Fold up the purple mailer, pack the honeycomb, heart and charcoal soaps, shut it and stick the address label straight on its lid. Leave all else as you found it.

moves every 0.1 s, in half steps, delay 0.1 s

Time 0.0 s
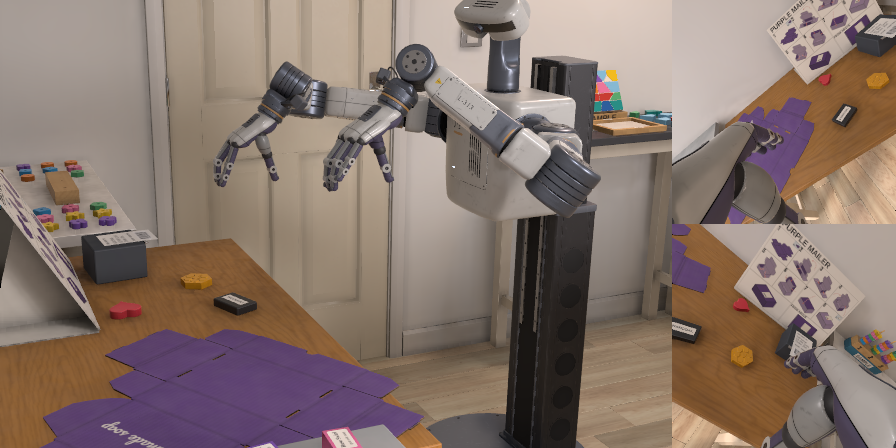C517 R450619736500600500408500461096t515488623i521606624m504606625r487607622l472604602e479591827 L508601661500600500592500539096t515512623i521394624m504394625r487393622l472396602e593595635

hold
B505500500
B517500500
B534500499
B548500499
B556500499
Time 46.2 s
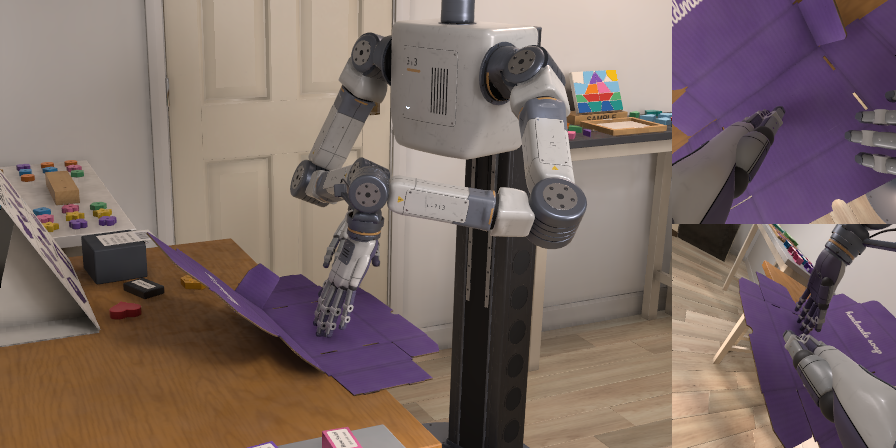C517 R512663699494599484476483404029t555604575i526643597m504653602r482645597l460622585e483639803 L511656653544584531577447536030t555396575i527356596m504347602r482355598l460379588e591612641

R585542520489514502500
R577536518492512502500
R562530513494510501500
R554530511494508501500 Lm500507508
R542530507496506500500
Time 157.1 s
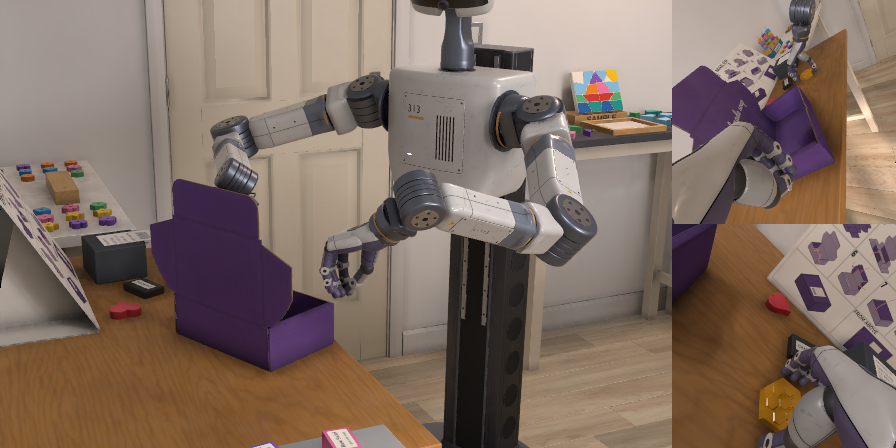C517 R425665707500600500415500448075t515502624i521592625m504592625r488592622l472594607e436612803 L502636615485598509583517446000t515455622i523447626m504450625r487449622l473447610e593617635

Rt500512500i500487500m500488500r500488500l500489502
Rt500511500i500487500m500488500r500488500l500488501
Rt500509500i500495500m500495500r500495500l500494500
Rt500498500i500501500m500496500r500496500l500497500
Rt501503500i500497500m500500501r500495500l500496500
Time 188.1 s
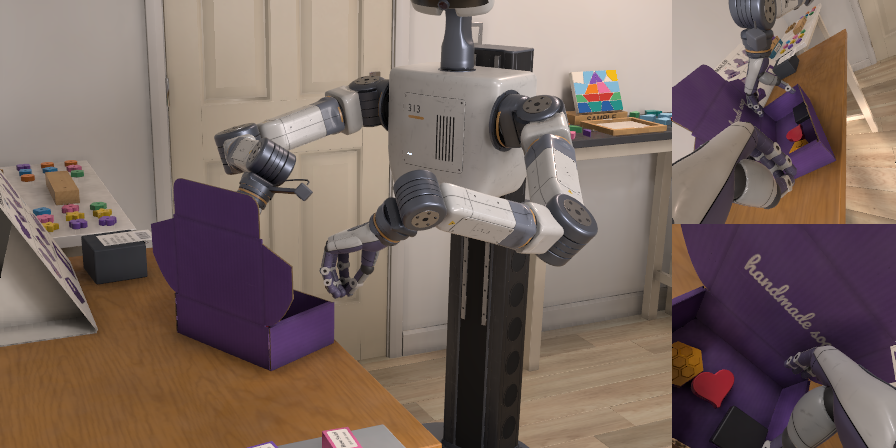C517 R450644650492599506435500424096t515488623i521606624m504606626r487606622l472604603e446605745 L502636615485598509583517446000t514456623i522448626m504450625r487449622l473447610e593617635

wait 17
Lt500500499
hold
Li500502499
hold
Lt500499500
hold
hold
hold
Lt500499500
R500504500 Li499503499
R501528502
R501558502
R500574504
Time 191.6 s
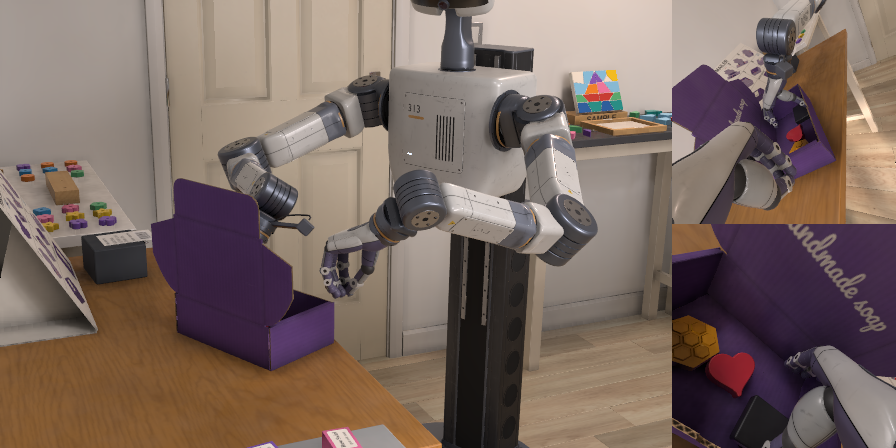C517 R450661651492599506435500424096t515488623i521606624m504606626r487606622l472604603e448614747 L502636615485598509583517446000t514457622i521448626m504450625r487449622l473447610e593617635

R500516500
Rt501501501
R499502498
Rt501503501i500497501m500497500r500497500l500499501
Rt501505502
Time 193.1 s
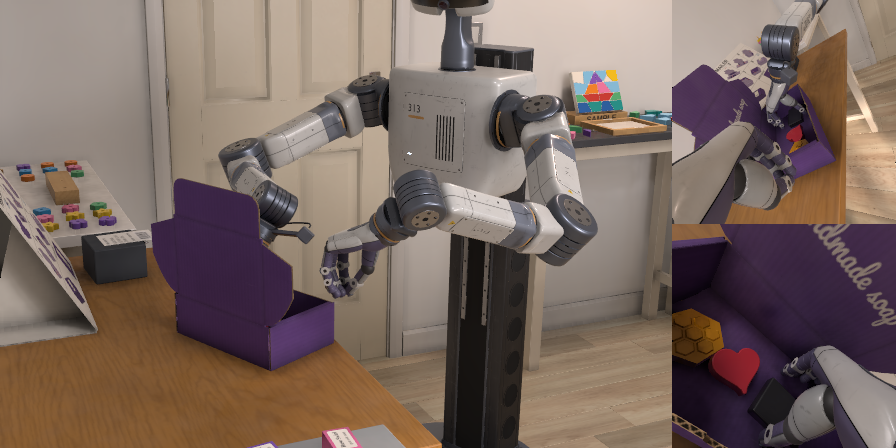C517 R450664650492599506435500424074t516506627i520591628m504600626r487598622l472598605e448614747 L502636615485598509583517446000t514457622i521448626m504450625r487450622l473447610e593617635

hold
Ri500502499m500499500
Rm500499500r500499500l500499501
Rt500502499i500499499m500498500r500498500l500498501
Rr500498500 Li500502500
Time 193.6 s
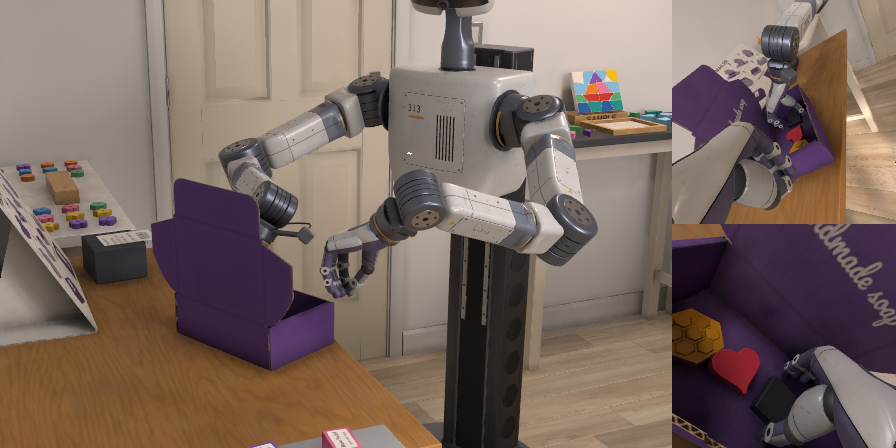C517 R450664650492599506435500424071t516509627i520592627m504599626r487597622l472598606e448614747 L502636615485598509583517446000t514457622i521448626m504450625r487449622l473447610e593617635

Rt500502499i500499500m500498500r500498500
Rt500503500i500497500m500497500
Rt500504499i500496499m500496500 Li500503499
R498500501t500501499i500498499r500497500l499499501
Rt500503499i500498499m500496500
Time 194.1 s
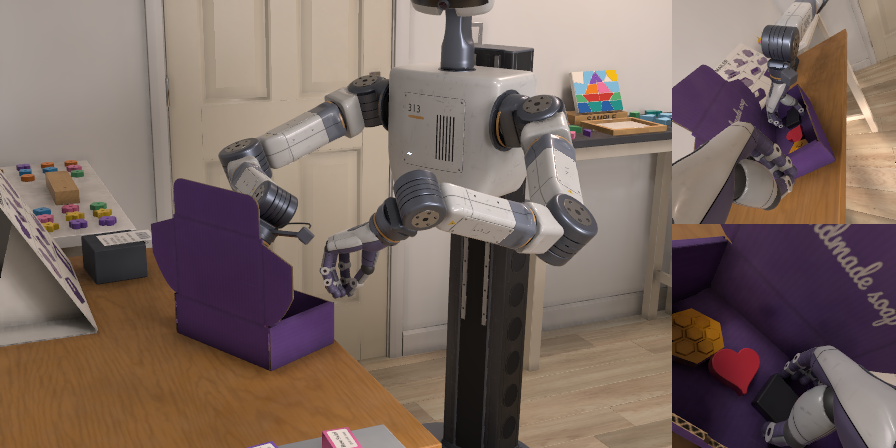C517 R450664650492599506435500424062t516514626i520587626m504594626r487595622l473594607e448614747 L502636615485598509583517446000t514457622i522448626m504450625r487449622l473447610e593617635

Rt499491499i501501499m500496500r500496500l500497501
R499502498i501503499m500500499r500496500 Li499502499
Rt499495500i500499500m500496500r500496500l500495501
Ri500497500m500495500r500496500
Rt500501500r500497500
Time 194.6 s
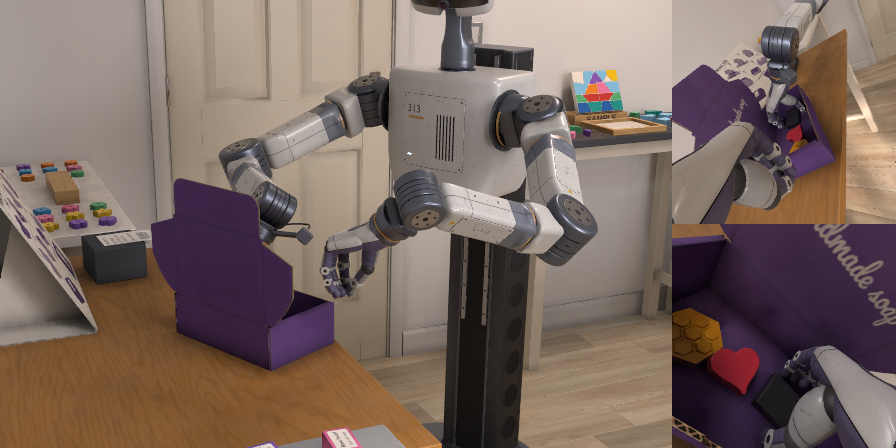C517 R450664650492599506435500424066t515507625i521588625m504590625r488589622l473589609e448614747 L502636615485598509583517446000t514457622i521448626m504450625r487449622l473447610e593617635

Rt500502500i500499500m500501500
Rt500501500m500499500
Rt500503500i500497500m500498500
Rt500502500m500496500r500496500l500495500
Rt500510500i500488500m500488500r500488500l500487500
Rt500510500i500489500m500488500r500488500
R500502500t500509500i500495500m500495500r500495500l500495500
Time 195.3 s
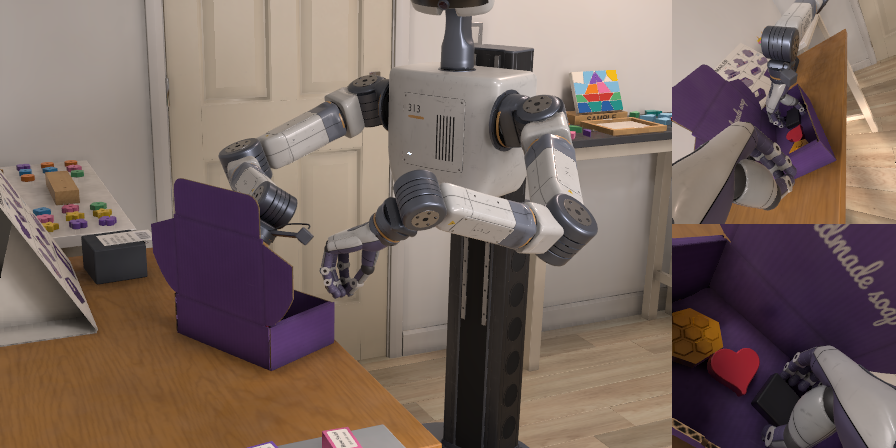C517 R450664650492599506435500424054t515512625i521581626m504582626r488581622l472581609e448614747 L502636615485598509583517446000t514457622i521448626m504450625r487449622l473447610e593617635

R500502500t500500499i500498500r500496500l500497500
Rt501506499i500496499m500499499r500497500
Rt501511498i500492499m500497499
Rt501514498i500491499m500496499
Rr500498499
Rt501515498i499490499m500495499l500498500
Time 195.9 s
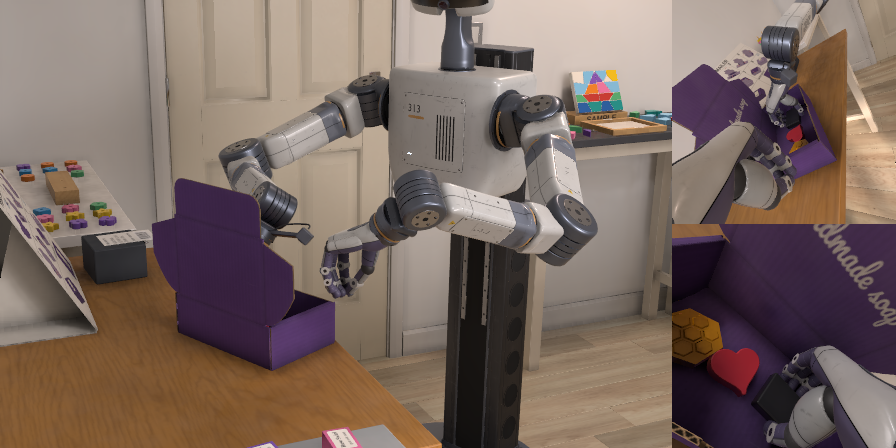C517 R450664650492599506435500424046t515515624i521578625m504576625r488573622l472574609e448614747 L502636615485598509583517446000t514457622i521448626m504450625r487449622l473447610e593617635

hold
hold
hold
R502496499
R504490495
R507490493
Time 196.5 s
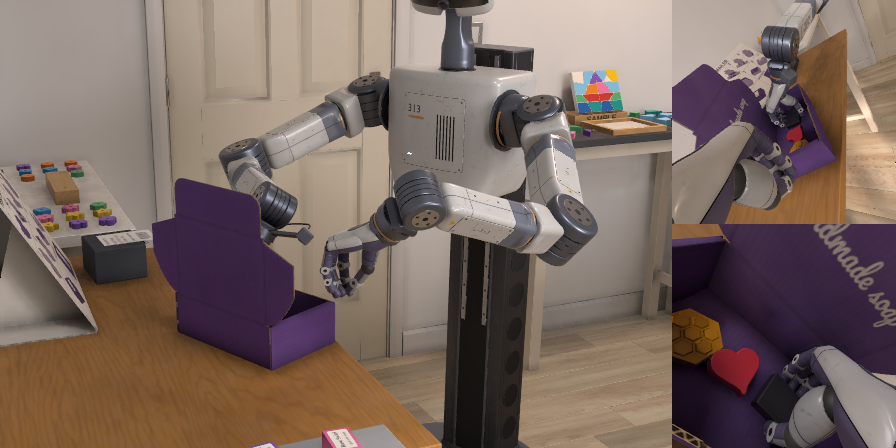C517 R450664650492599506435500424046t515515624i521577626m504575625r488572621l473572609e448614747 L502636615485598509583517446000t514457622i521448626m504450625r487449622l473447610e593617635

R507494493
R505500497
R501504497
R500508500
R500508500t500511499i500493499m500497500r500499500
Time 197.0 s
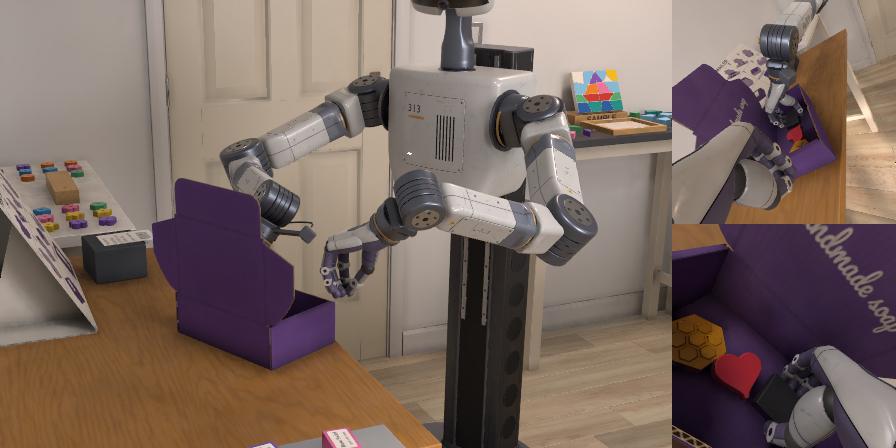C517 R451663649492599506435500424046t515515624i521577626m504575625r488572621l473572609e449614746 L502636615485598509583517446000t514457622i521448626m504450625r487449622l473447610e593617635

Rt500504500i500498500m500499500r500499500
R500502500t500499500i500501500m500501500r500501500l500501500
Rt500497500i500503500m500503500r500503500l500504500
Rt500496500i500505500m500505500r500506500l500506500
Rt500494500i500508500m500508500r500511500l500513500
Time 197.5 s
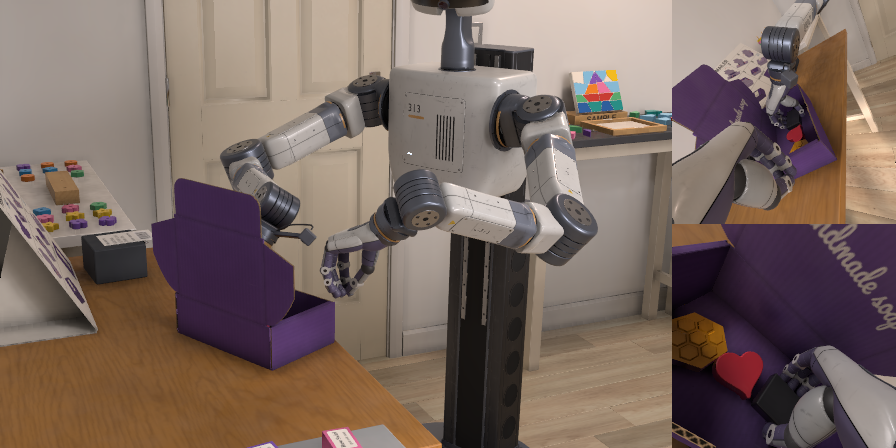C517 R451664649492599506435500424051t515512625i521579626m504577625r487574621l473574609e449615746 L502636615485598509583517446000t514457622i521448626m504450625r487449622l473447610e593617635

Rt500497500i500508500l500511500
Ri500506500
Rt500501500l500502500
Ri501502499
hold
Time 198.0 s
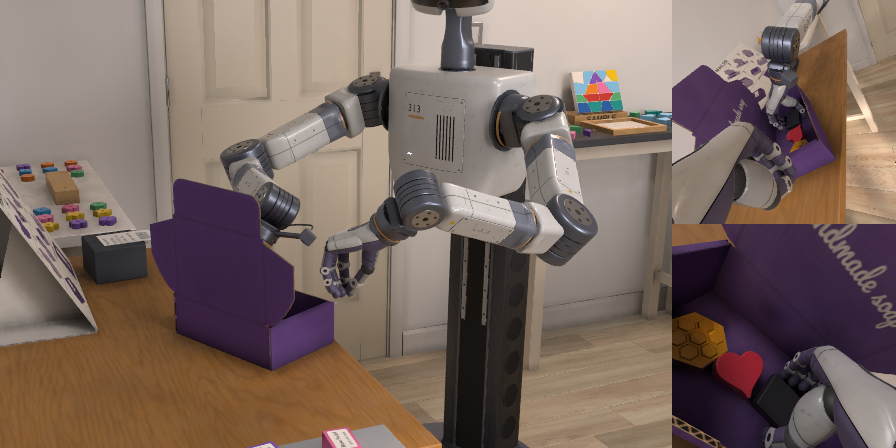C517 R451664649492599506435500424061t515509625i521587625m504584625r487584621l473587609e449615746 L502636615485598509583517446000t514457622i521448626m504450625r487449622l473447610e593617635

Ri501500500
Ri500497501
hold
R500494500i499497500
R500460500i499497500
R500418500497498499500
R500390500
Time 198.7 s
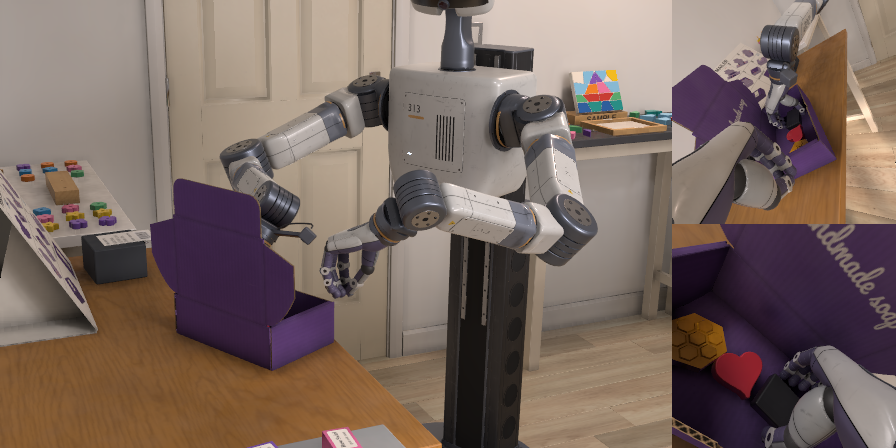C517 R451662649492599506435500424060t515509625i521584625m504584625r487584621l473587609e449614746 L502636615485598509583517446000t514457622i521448626m504450625r487449622l473447610e593617635

R503388501496496498500i500501500e485450498
R504388500496496498500e486446497
R504388500496496498500t500505500i500494500m500494500r500494500l500494500e488442496
R510390501497496499500t500511500i500489500m500488500r500488500l500488500
R513390499497496499500t500511500i500489500m500488500r500488500l500489500
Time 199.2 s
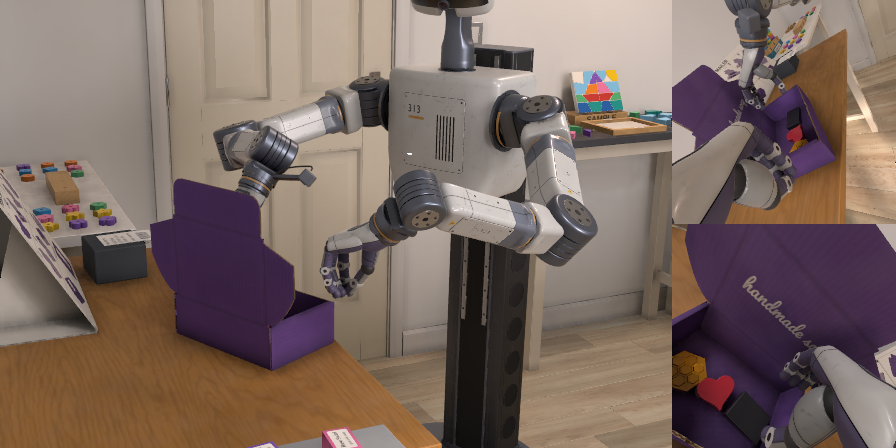C517 R452636649493600503438498422057t515510625i521583626m504583625r487583621l473585609e445602746 L502636615485598509583517446000t514457622i521448626m504450625r487449622l473447610e593617635

R518392498497496499500t500511500m500495500r500494500l500495500
R517392494496496498500t500503500i501494500m500495500r500495500l500495500
R513390490496496498500t500504500
R506392482496496498500t500503499i500497499m500498499e514438477 Le500500500
R496392474t501509498i500495499m500498499e519432477
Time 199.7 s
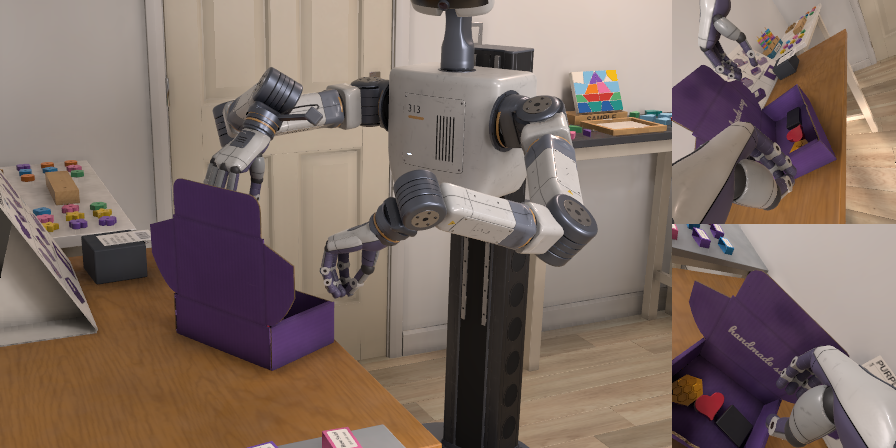C517 R456609648494600500440496420032t515523625i521569626m504569625r487570621l473572609e446590742 L502636615485598509583517446000t514457622i521448626m504450625r487449622l473447610e593617634

R486398466496498500500t500501500i499500500m500499500
R474412455494496499500i500501501m500500501
R462434441
R446476432496496498500i500501500
R444514431496498500500
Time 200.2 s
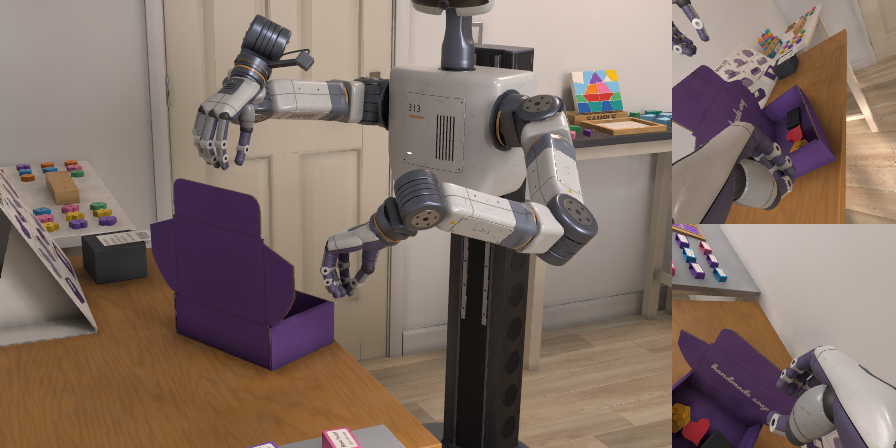C517 R452586639496600496443495418028t515526624i521568626m504569625r487569621l473571609e453575734 L502636615485598509583517446000t514457622i521448626m504450625r487449622l473447610e593617635

R457528453
hold
R496504498498500501500
hold
hold
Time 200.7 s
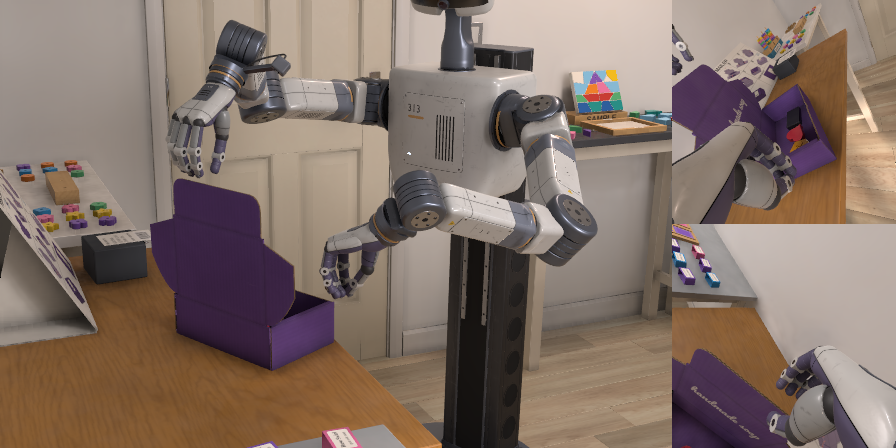C517 R444588629496600495443493418028t515526624i521569625m504569626r487569621l473571609e458574728 L502636615485598509583517446000t514457622i521448626m504450625r487449622l473447610e593617635

R499522498500498500500 L476498522
R497544499 L453498545
R497560499500498500500 L437500562
R496556500498498501500t500505500i500495500m500494500r500496500l500495500 L440510558500498500500
R499536498 L457536541
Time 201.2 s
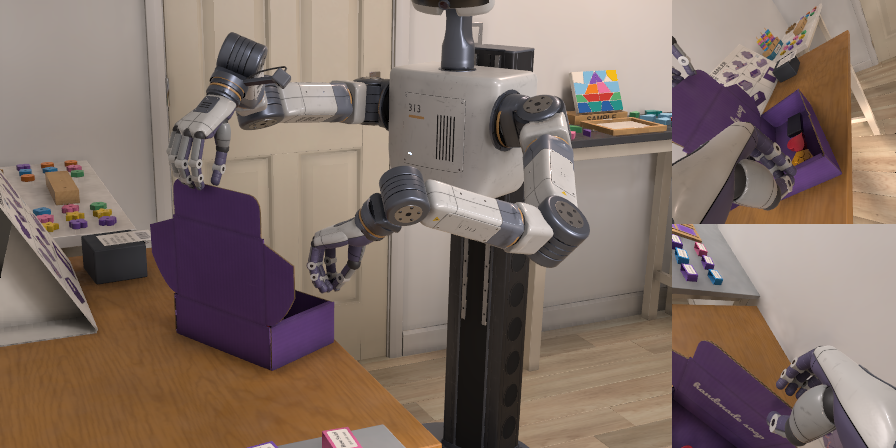C517 R443595629496600494444493417028t515525624i521569625m504569626r487569621l473571609e456579729 L495636621485598509583517446000t514457622i521448626m504450625r487450622l473447610e589618635

Rt500505500i500495500m500494500r500496500l500495500 L477560524
R502502499t500505500i500494500m500494500r500496500l500495500 L493556507
Rt500504500i500495500m500494500r500496500l500495500 L498536504
Rt500505500i500494500m500494500r500496500l500495500 L500520500
Rt500505500i500494500m500494500r500496500l500495500 L500516500
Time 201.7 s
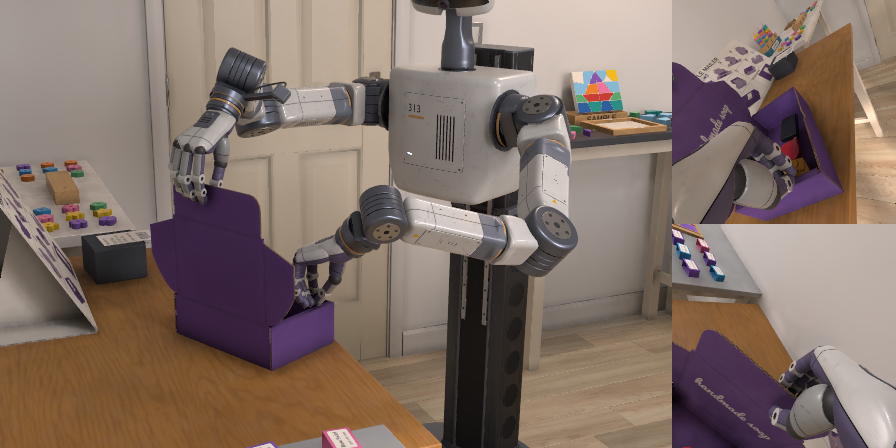C517 R443600629496600494445492417011t515533625i521560626m504559626r487562621l473563609e455582730 L489646627485598509583518447000t514457622i521448626m504450625r487450622l473447610e586623638

Rt500505500i500494500m500494500r500495500l500495500 L502516499t500496499i500504499m500501500
Rt500505500i500493500r500495500l500495500 Lt501489496i499507497m500502499
Rt500505499m500497499r500495500l500495500 Lt502485495i499510496m500504499
Rt500506497i500496498r500490500l500492500 Lt502485495
Rt501513495i499493497m501496498
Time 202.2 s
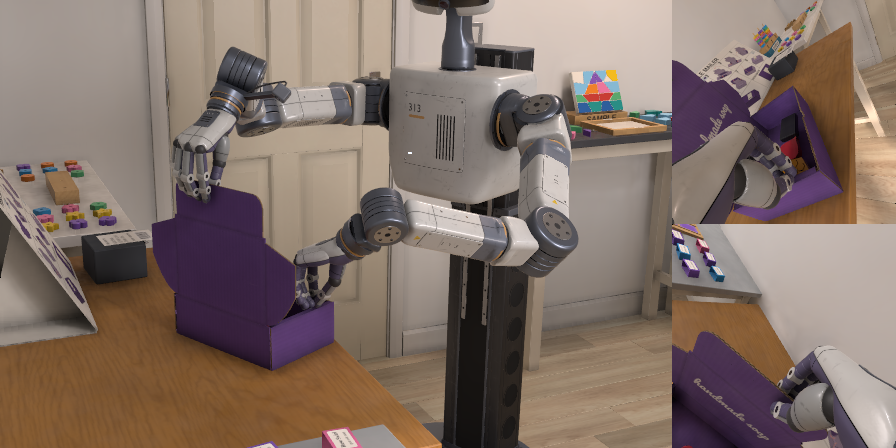C517 R443599629495600493445492417000t515538625i521553626m504552626r487555621l473555609e455582730 L489646627484598509583518447000t514455622i521449626m504450624r487450622l473447610e586624639

Rt502518493i499491496m501495498
Rm501496497r501497499
R497502495i500491496m500495497r501496498 Lt503485495
R496502493
Rm500496498
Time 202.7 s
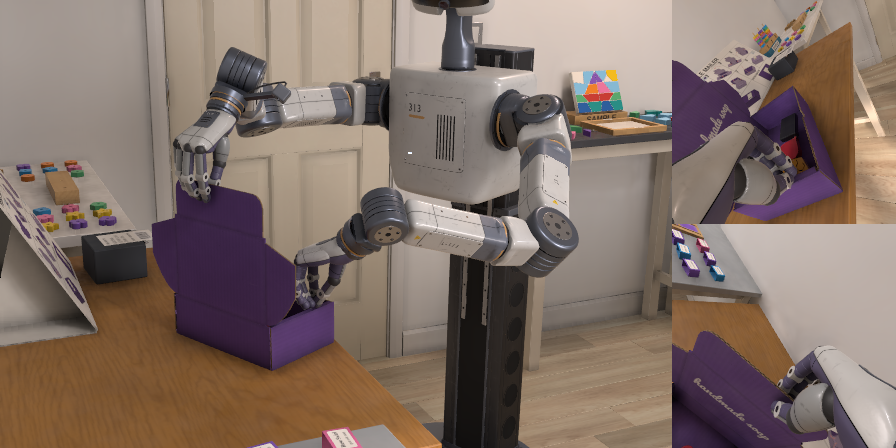C517 R443599629495600494445492417000t515539624i521553625m504551625r487549622l473549609e455582730 L489646627484598509583518447000t514454623i522448626m504450625r487450622l473447610e586624639

Lt503487495i498509496m501503498
Lt502489495
Lt502488495
R501502502493500504500 Lt503486494i499511496m500505498
R507504507481502512500e466518537
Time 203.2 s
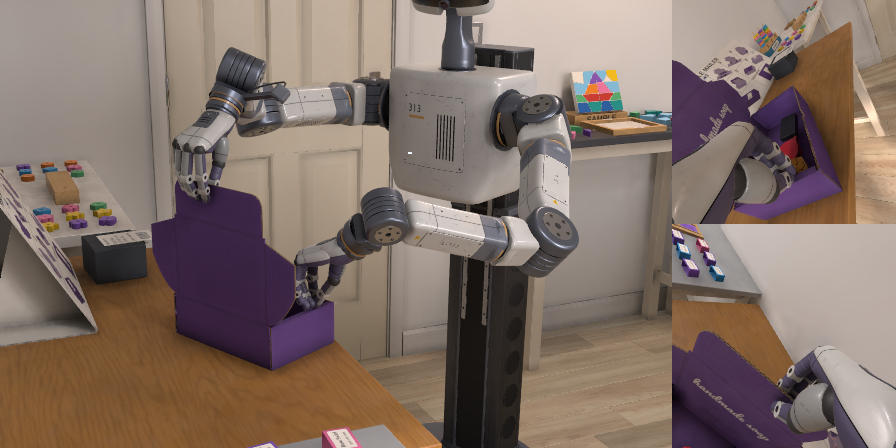C517 R443599629495600493445492417000t515539624i522553625m504551625r487549622l473549609e456582730 L489646627485598509583518447000t514454623i521447626m504449625r487450622l473447610e586623638

R511506514471502518500
R513508518466500521500
R513510518467500523500
R512512516467500523500
R512516516466500521500
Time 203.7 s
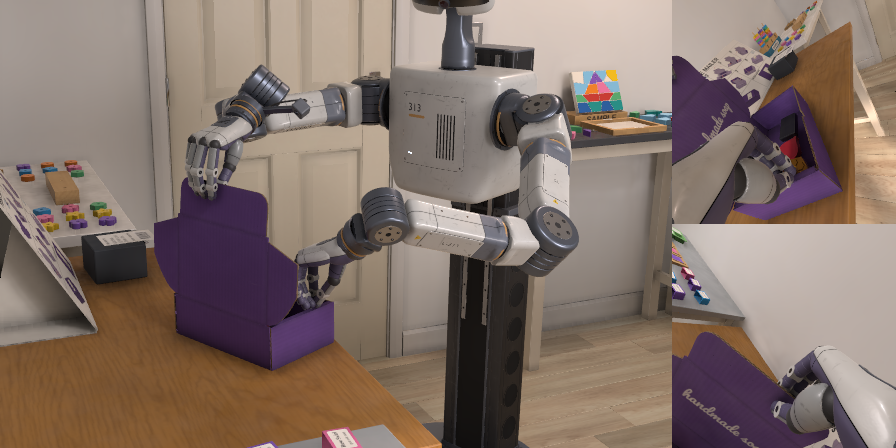C517 R446600632479593470449463422000t515539624i522552625m504551625r487549622l472550610e447589741 L489646627485598509583518447000t514454623i521447626m504449625r487450622l473447610e586623639

R511518514466500521500m500497499l501498499
R511522514466502521500
R509524511466502521500e491552531
R509528511466502521500e494552529
R508530509466502521500l502495498
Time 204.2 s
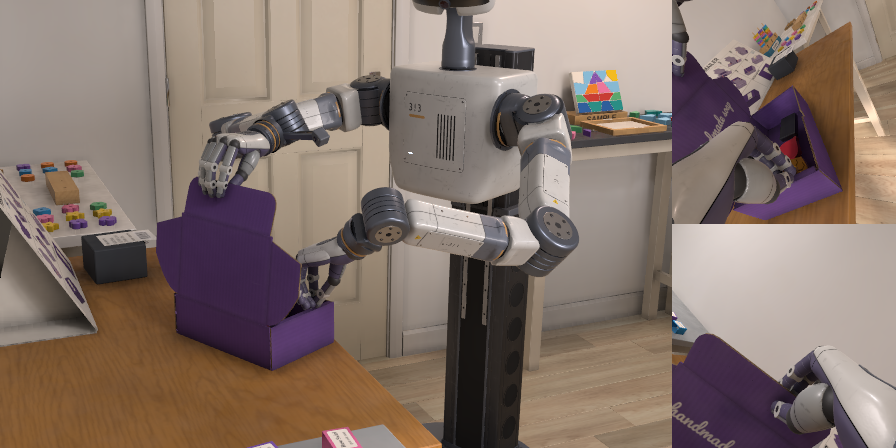C517 R449601636463575445459434437000t515539624i522553625m503551625r487550622l472552610e442600750 L489646627484598509583518447000t514454623i521447626m504449625r487450622l473447610e586623639

R504534507468502520500
R503536505466502521500
R502538503465502519500r502494497
R502540503465500519500
R501540502467500518500e518558515
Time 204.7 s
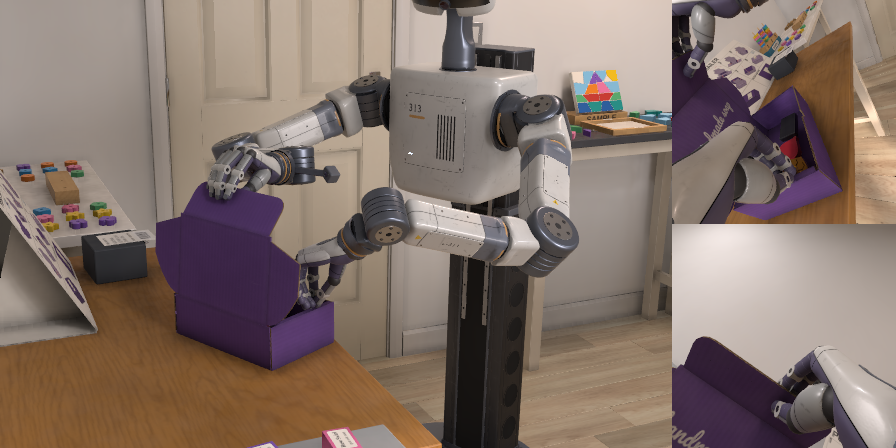C517 R451603638451548427474412460000t515539624i522553625m503552626r487550622l472552610e443613757 L489646627484598509583518447000t514454623i521447626m504449625r487450622l473447610e586624638

R500538500468502520500e520550509
R499538498465502519500e523548503
R496538498465500519500
R496536498465500519500
R495534496466500521500
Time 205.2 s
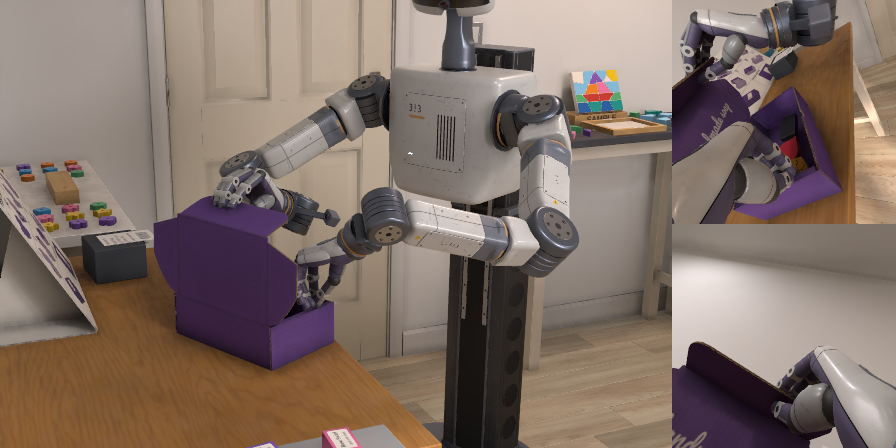C517 R452608640446517418491401486000t515539624i522552625m503551626r488550622l473551610e447625759 L489646627484598509583518447000t514454623i521447626m504449625r487450622l473447610e586624638

R498532497476500515500t501509497i499496499m500498499r500497499l501498499
R498524497494500501500t500501500i500501500m500501500r500499500l500501500
R498518497510500489500t500498500i500503500m500502500r500502500l500502500
R496516498517500485500t500496500i500504500m500504500r500505500l500504500
R496520498521500485500t500499500i500501500m500500499r501500499l500501500
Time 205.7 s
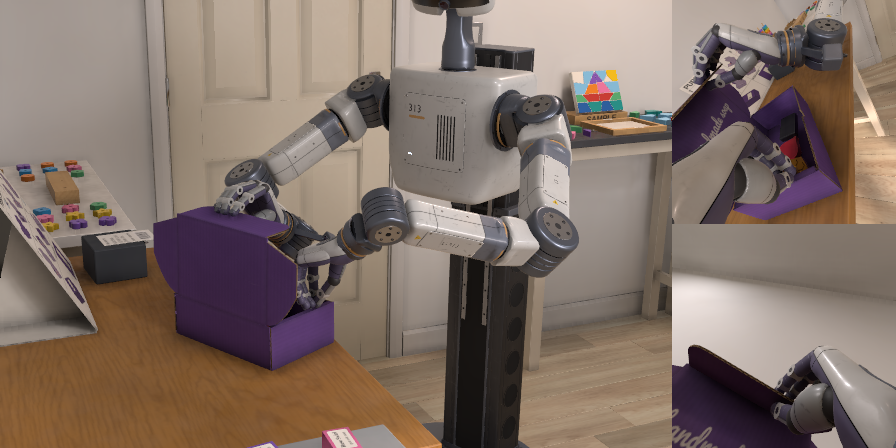C517 R453612640445507417497400494002t514537625i521555625m503554626r487553623l473553610e450629759 L489646627484598509583518447000t514454623i521447626m504449625r487450622l473447610e586624638

R494524499525502483500t500498500i500501500m500501500r501500499l500502500e492494510
R496528500526502482500t501487500i500515500m500514500r500514500l500519499e490492511
R496530500528502481500t501489500i500518499m500515499r500515499l500516500e491492508
R494530499529500482500t500494500i499512499m501512498r501513497l500509499e491490505
R493526497529500482500t500495500i499509498m502509497r501510497l500507499e492488502
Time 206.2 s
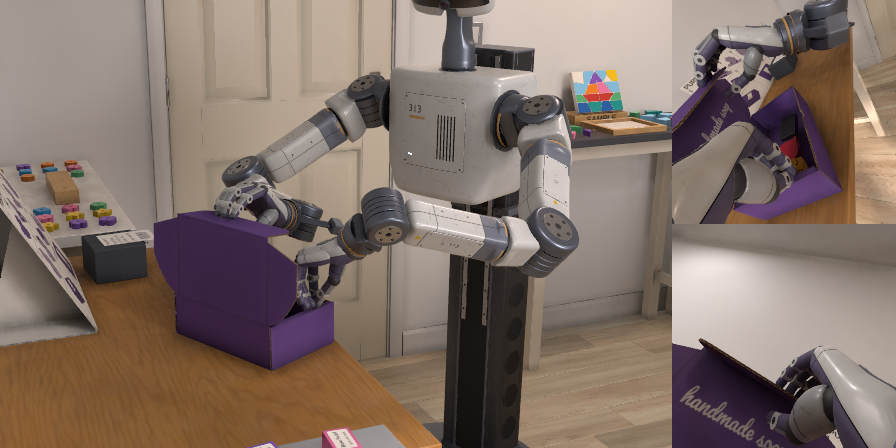C517 R454617641448530420483405475031t515525625i521572625m503571626r487570623l473569610e448628761 L489646627484598509583518447000t514454623i521447626m504449625r487450622l473447610e586624638

R492526495529500482500m502506498r501508497e492484498
R491526494528502481500m502502499e492482495
R490526492526502482500i500498500m501497500r500501500
R487526487524502485500i500496500m500494500r499495502
R485528483522500486500i500495501m500491501r499494502
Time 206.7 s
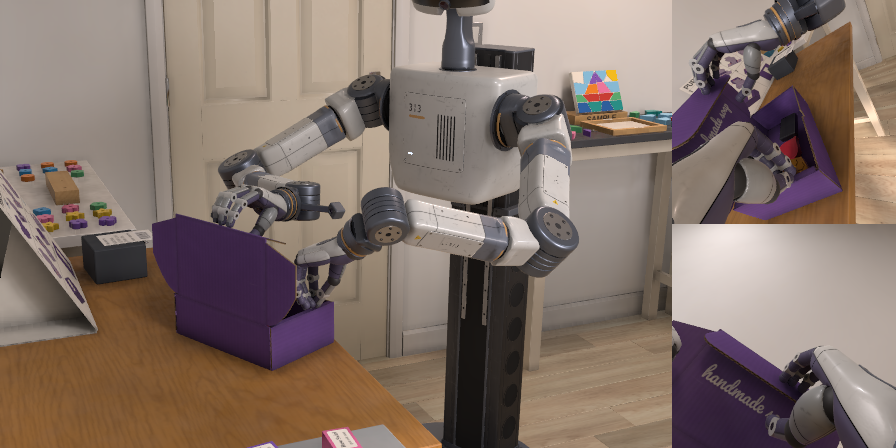C517 R454622641453553429470415456044t515521625i521578624m505583624r488579620l473575609e446624761 L489646627484598509583518447000t514454623i521447626m504449625r487450622l473447610e586624638

R482526483520500487500i500496501m500489500
R484522486517500490500i500497501m500488500
Rm499490500
R490510495505502497500m499493500
R491508496i500499500
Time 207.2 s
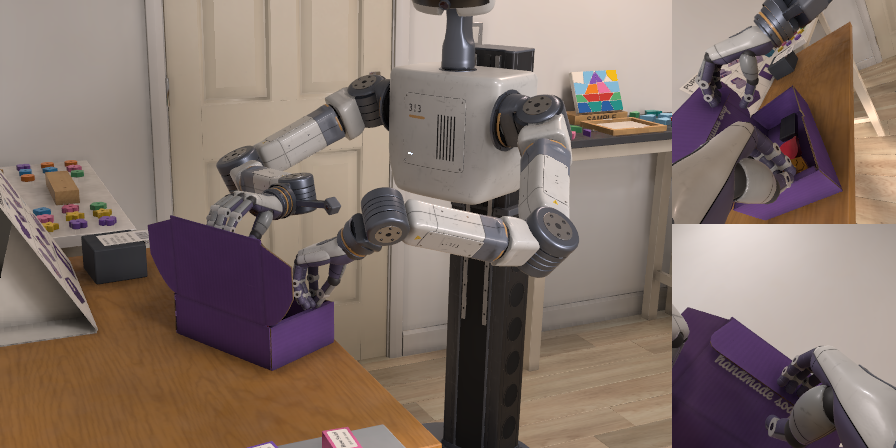C517 R452625639458563435465423447036t515521625i521573625m504570625r487574621l473575609e445622759 L489646627484598509583518447000t514454623i521447626m504449625r487450622l473447610e586624638

Rm500498500
R492504498502500499500t500499500m500501500
R494490509508490498500
R495474522513480494500m500502500
R492460526515472493500m500503501e458438547
R488456522515470493500m499503501
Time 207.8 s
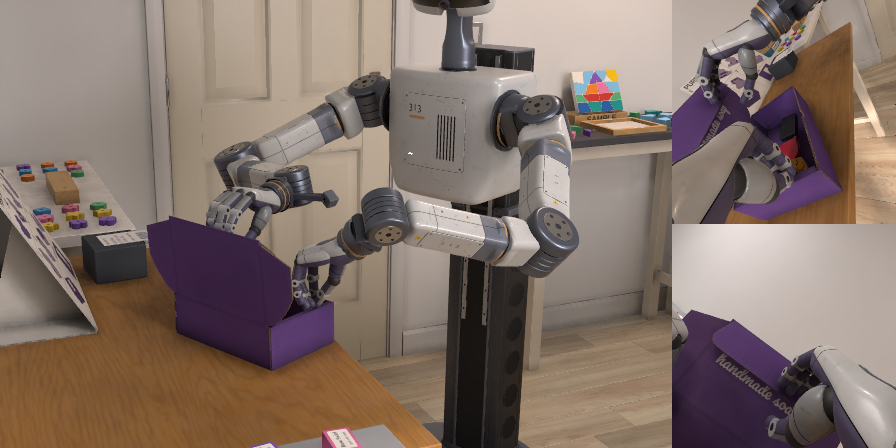C517 R453623642463567436467425442035t515520625i521572625m504570624r487573621l473575609e442618762 L489646627484598509583518447000t514453623i521447626m504449625r487450622l473447610e586624638

R481452514515470493500m499503501
R476450510516470492500i500501500 L497514499502498499500
R474450507517470494500 L497500499510488501500
R474452507514474492500 L499486498518476503500
R466466514506488482500m501500500 L501472494525470506500
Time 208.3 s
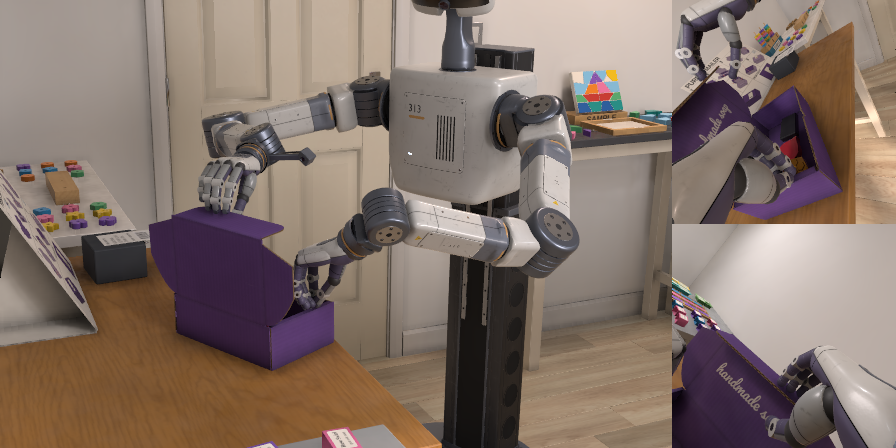C517 R450612646482576438481435426038t515520625i521573625m503573625r487573621l473575609e434600772 L489646627484598510584519449000t514453623i521447626m504450625r487450622l473447610e587624639

R457484526497504472500 L508464490525468506500t503488495
R450498533494514464500e496506543 L515464486525468506500e538502498
R447502532493516462500e496510540 L519470481525468506500m501504498r500499500
R448502530492516465500e498512539 L525478475525468506500t502497498i500504498m500498499r500494500l499495500
R450504529492516465500e499514536 L528484473525468506500t501514501i500488501m500488501r500489500l497487501
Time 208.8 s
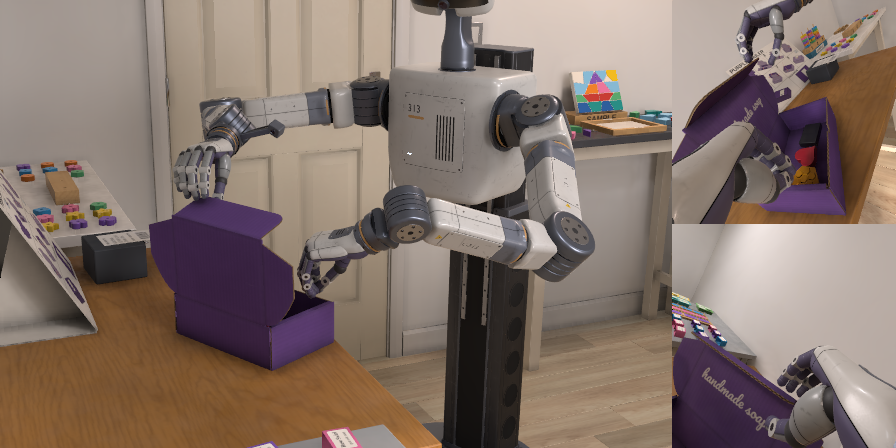C517 R440607651499578437466441427038t515520625i521573625m504573625r487573621l473575609e432595780 L491638625475594525593531478000t514453623i521447626m504449625r487449622l473447610e595626638

R451502530492518465500 L530488472525468506500t501525502i500482500m500484501r500480500l498482500
R451504530493516462500 L530490472525468506500t501524502m500482500l501486500
R449502531493516462500 L529490471525468506500i500490499r500490500l501491499
R448504530494516464500 L529492471525468506500r500496500l502495499
R450506529492516465500 L529492471525468506500
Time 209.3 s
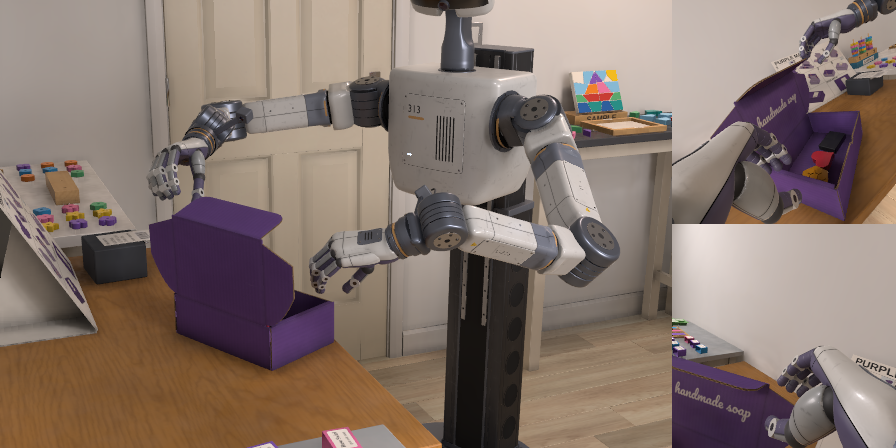C517 R428608658514571431439451437038t515520625i521573625m504573625r487573621l473575609e432598789 L498635619462585535592537511034t515478625i521429626m504429625r487428622l472428610e606628640

R447510525492516465500 L526492470525468506500
R446514524494518464500 L522492468525468506500
R448518518494516464500e502506515 L519492465525468506500
R451528509494516464500e502508508 L513490464525468506500
R456538497492516465500e503516493 L506488464525468506500
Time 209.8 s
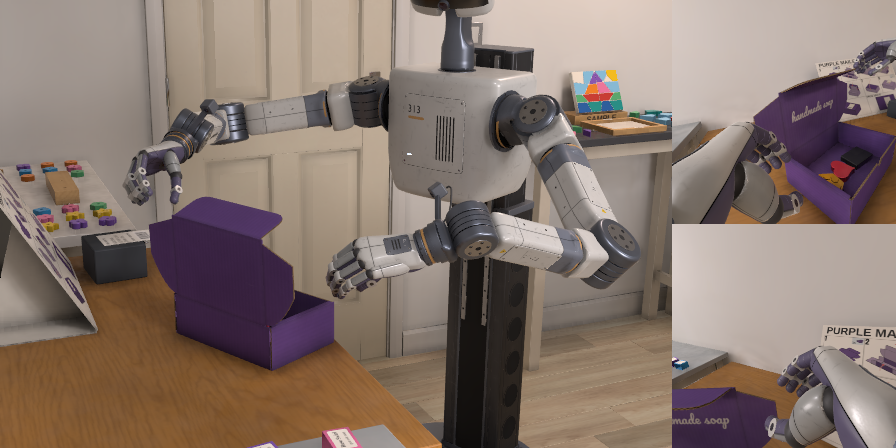C517 R416610664524562425419470449038t515520625i521573625m504573625r487573621l473575609e433600794 L503632612447575540583535543037t515479624i521427626m504427625r487427622l473425609e615630642

R469544484492516465500 L498488466523468507500
R474546476494518464500 L489488467523468507500
R481548472493518462500 L484488470525468506500
R483544473493516466500 L481488472525468506500
R491532482496510479500 L479488473525468506500
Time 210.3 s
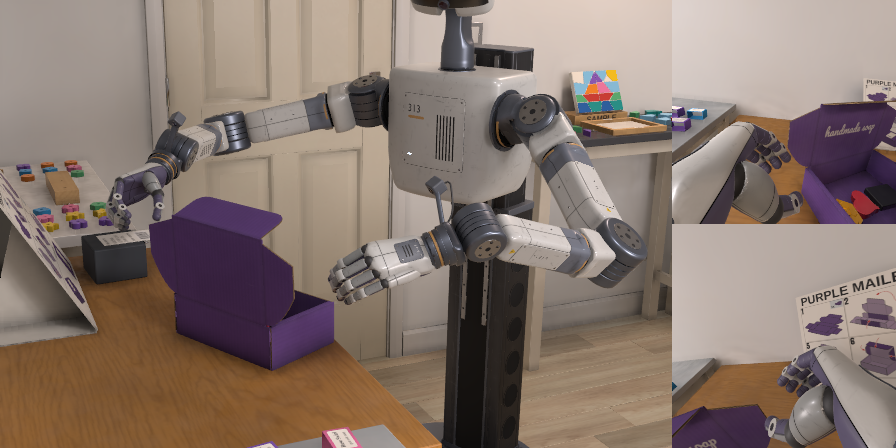C517 R408619660530548418407495463038t515520625i521573625m504573625r487573621l473575609e434606790 L502628603433564538566528570037t515479624i521427626m504427625r487427622l473425609e617630643

L475488475525468506500
R498502501499502498500 L474490476525466506500
L475490478525466506500
L474490476525468506500
L472490477525468506500e465510500
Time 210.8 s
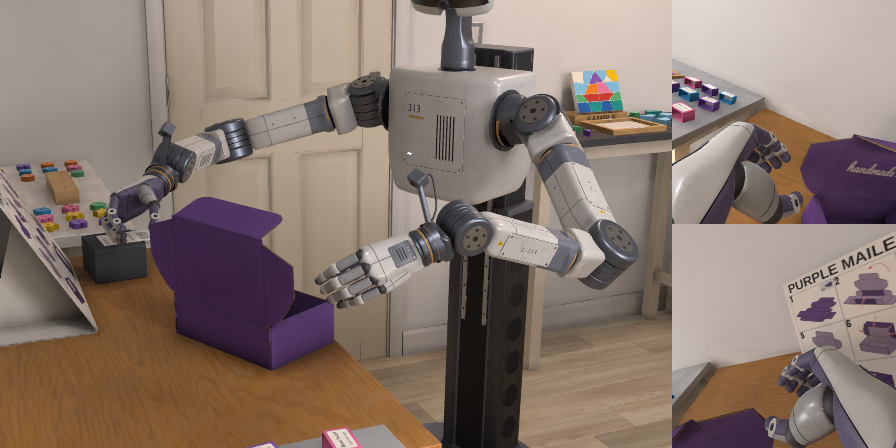C517 R407623658531544415406503467038t515520625i521573625m504573625r487573621l473575609e435609787 L495625597421553530543514589038t515479624i521427626m504427625r487427622l473425609e613630642

L472490477525468506500
L476490480523468507500
L484492486515478505500
hold
L499498498
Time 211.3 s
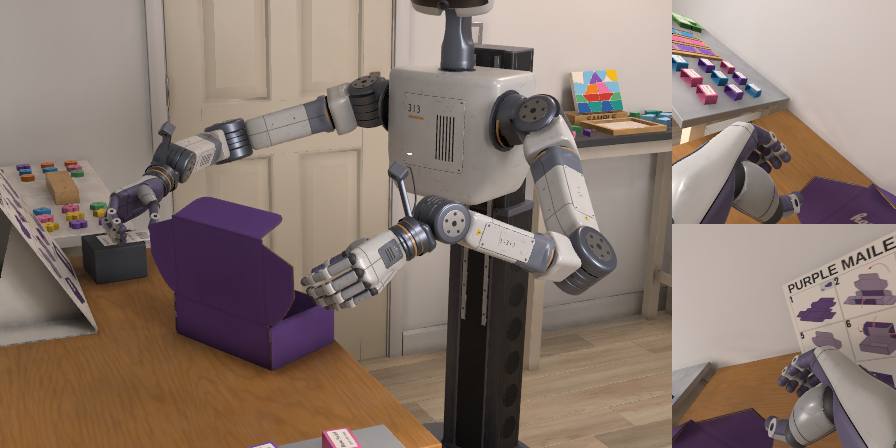C517 R407623658531544415406503467038t515520625i521573625m504573625r487573621l473575609e435610787 L489623591412544518519498598038t515479624i521427626m504427625r487427622l473425609e604634643

hold
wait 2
R500500500
R501498502 L498502501
hold
R501498502 L498502501502500499500
